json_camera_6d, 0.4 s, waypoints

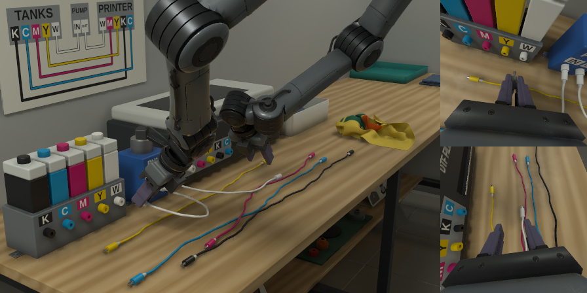R 106 27 1538, 32 57 76, 86 15 -48, 45. L -170 113 1261, -56 64 53, 48 -26 83, 12. Base. Camera 570, 0 -95 -30
{"right": {"position": [0.106, 0.027, 1.538], "rotation": [0.388, -0.811, 0.439, 0.863, 0.153, -0.481], "gripper": 0.045}, "left": {"position": [-0.170, 0.113, 1.261], "rotation": [-0.669, -0.725, 0.162, 0.485, -0.260, 0.835], "gripper": 0.012}, "base": [0.000, 0.000, 0.000]}

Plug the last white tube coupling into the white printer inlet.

{"right": {"position": [0.137, 0.044, 1.561], "rotation": [0.523, -0.781, 0.341, 0.733, 0.209, -0.647], "gripper": 0.045}, "left": {"position": [-0.191, 0.121, 1.292], "rotation": [-0.627, -0.746, 0.224, 0.572, -0.245, 0.783], "gripper": 0.000}, "base": [0.000, 0.000, 0.000]}
